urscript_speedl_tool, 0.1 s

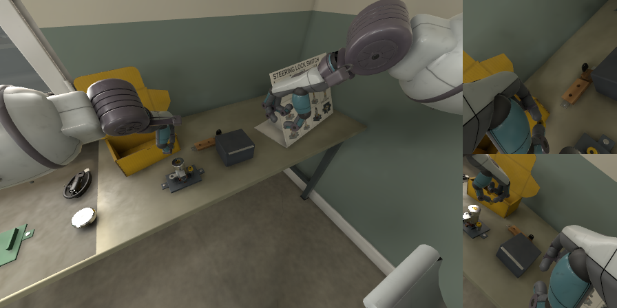R 143 281 400, -1 100 0, -66 -1 75, 10, tips 24 36 133, 26 79 135, 9 54 92. L -205 377 415, 0 100 6, 12 6 -99, 1, tips 24 -42 133, 27 -71 136, 9 -56 80. Base. Camera 482, 0 71 70, 100 0 0

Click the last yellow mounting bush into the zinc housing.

speedl(in_tool([0.000, 0.000, 0.000, 0.00, 0.00, 0.00]), a=5) # right
rq_move(234) # right
set_thumb([0.000, 0.000, 0.000]) # right
set_index([0.000, 0.000, 0.000]) # right
set_middle([0.000, 0.000, 0.000]) # right
speedl(in_tool([-0.034, 0.175, 0.073, 0.01, -0.01, -0.21]), a=5) # left
rq_move(255) # left
set_thumb([0.000, 0.000, 0.000]) # left
set_index([0.000, 0.000, 0.000]) # left
set_middle([0.000, 0.000, 0.000]) # left
set_base([0.000, 0.000, 0.00])
